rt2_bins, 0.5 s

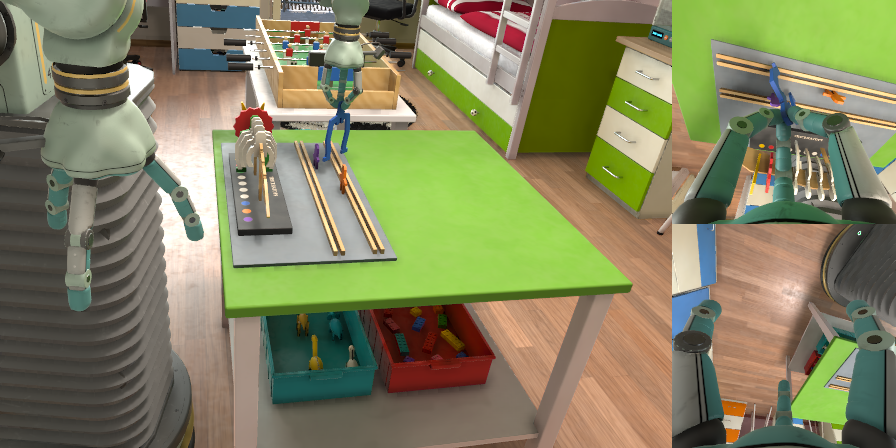R 335 -455 318, 0 0 -100, 0 100 0, 142, tips 0 -82 147, 71 41 147, -71 41 147. L 558 419 183, 0 0 -100, 82 -57 0, 4, tips 0 13 147, 6 -4 146, -8 -5 145. Base. Camera 538 -944 650, 2 86 -51, 100 2 9

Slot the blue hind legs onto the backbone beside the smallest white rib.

0 128 128 128 128 128 128 0 128 128 128 128 128 128 128 128 128 91 72 192 128 128 74 184 128 113 116 111 138 108 145 138 108 128 128 128
